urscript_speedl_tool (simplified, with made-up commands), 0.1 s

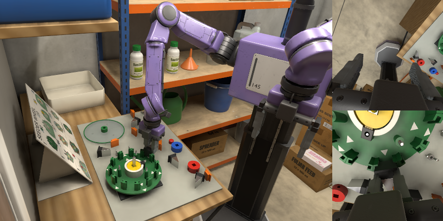R -17 684 817, 0 100 0, -85 0 52, 24. L 283 348 467, 0 100 0, -79 0 61, 94. Base. Camera 770, 4 52 85, 100 -7 0

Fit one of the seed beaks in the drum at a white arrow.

right: speedl(in_tool([0.000, 0.010, 0.037, 0.00, 0.00, 0.00]), a=5)
right: rq_move(255)
left: speedl(in_tool([0.000, 0.000, 0.000, 0.00, 0.00, 0.00]), a=5)
left: rq_move(0)
set_base([0.000, 0.000, 0.00])
